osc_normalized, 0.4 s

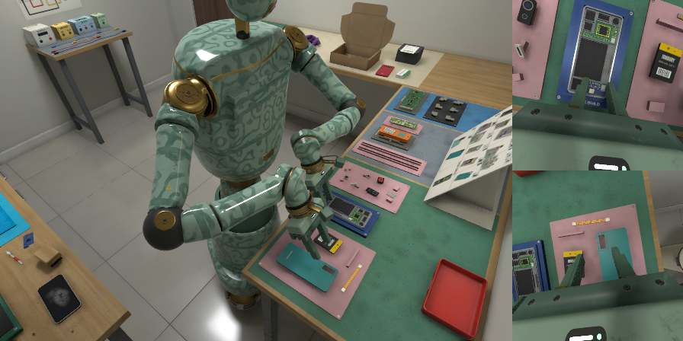R 471 -212 79, 49 2 -87, 4 -100 0, 50. L 390 -15 28, 45 0 -89, 0 -100 0, 32. Base. Camera 629 -642 752, -48 57 -67, 79 61 -4

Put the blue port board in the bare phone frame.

[0.000, 0.000, 0.000, 0.000, 0.000, 0.000, 0.08, 0.002, -0.002, 0.006, -0.006, -0.001, 0.000, 0.14, 0.000, 0.000, 0.000]
